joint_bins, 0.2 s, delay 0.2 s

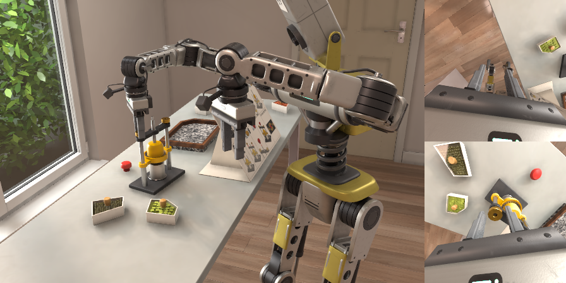R joints 113 62 -107 91 -79 93 -138, 461 -362 1089, 0 0 -100, -26 -97 0, 43. L joints 116 29 -93 85 -68 101 -128, 459 119 1197, 0 0 -100, -10 -99 0, 43. Torso joints 469. Base. Camera 1037 876 1633, -52 -76 -40, -82 58 -3

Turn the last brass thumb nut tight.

127 128 129 127 129 128 121 99 128 128 128 128 128 128 128 99 128 128 128 128
